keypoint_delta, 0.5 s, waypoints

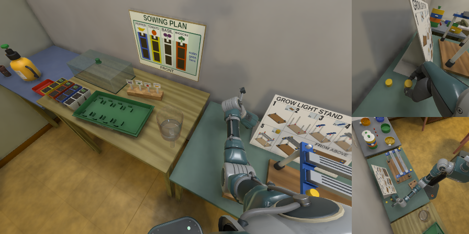R 393 673 493, 21 90 39, 88 0 -47, 9, tips 15 30 124, 16 63 125, 7 45 63, -10 42 56, -22 41 52. Base. Head -15 52. Camera 737, 0 79 61, 100 0 0

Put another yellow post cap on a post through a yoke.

R485422480499499499485499511t502517494i503483494m500500500r500500500l500501499 B500500500
